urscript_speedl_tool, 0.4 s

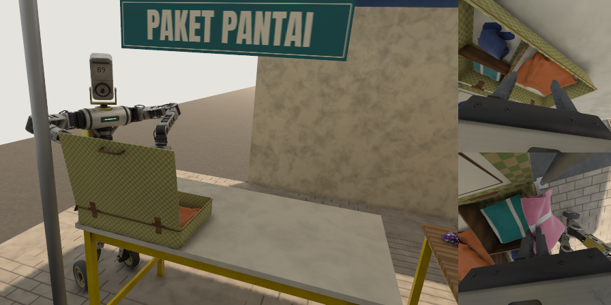R -634 661 1471, -1 100 0, -94 -1 34, 7. L -345 597 1659, 2 93 -38, 100 0 5, 69. Base. Camera 808, 2 28 96, 100 -6 0

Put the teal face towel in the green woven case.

speedl(in_tool([-0.003, -0.078, 0.027, 0.00, 0.00, 0.00]), a=5) # right
rq_move(245) # right
speedl(in_tool([0.000, 0.000, 0.000, 0.00, 0.00, 0.00]), a=5) # left
rq_move(96) # left
set_base([0.000, 0.000, 0.000])
